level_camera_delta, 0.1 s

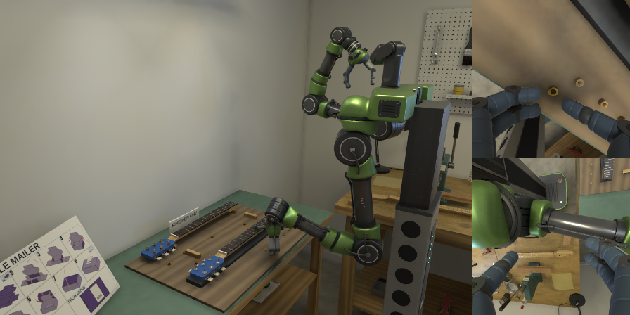R 557 125 1698, 12 98 -13, -81 17 55, 90, tips 0 -54 146, 12 53 147, -12 53 147. L 152 781 1367, 0 100 6, -3 -6 100, 24, tips 0 21 129, 12 -20 130, -12 -19 130. Base. Camera 1672, 0 27 96, 100 -1 0

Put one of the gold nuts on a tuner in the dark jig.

R499500500500500500501t500500500i500500500m500500500 L504503503501500500499t500500500i500500500m500500500 B500500500
